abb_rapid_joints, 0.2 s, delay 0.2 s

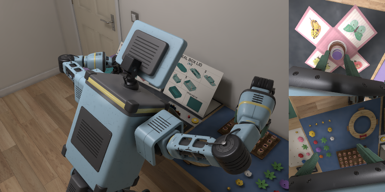R joints 33 117 16 105 122 -100 20, 379 -463 1127, 0 0 -100, 0 100 0, 110. L joints 109 93 -87 128 -94 84 -149, 351 434 861, 0 0 -100, 7 100 0, 42. Torso joints 373. Base. Camera -448 -772 1917, 51 60 -62, 75 -66 -3
T_ROB_R: MoveAbsJ [33.2,117.3,15.7,104.6,121.8,-100.1,20.5], vmax, fine, tool0;
T_ROB_R: g_MoveTo 110.0;
T_ROB_L: MoveAbsJ [109.1,92.6,-86.7,127.6,-93.8,84.1,-149.1], vmax, fine, tool0;
T_ROB_L: g_MoveTo 42.2;
Set_torso [372.9];
Set_base [0.0,0.0,0.0];

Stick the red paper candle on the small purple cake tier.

T_ROB_L: MoveAbsJ [110.1,80.9,-82.7,126.5,-92.3,89.2,-131.6], vmax, fine, tool0;
Set_base [-0.1,-0.1,0.0];
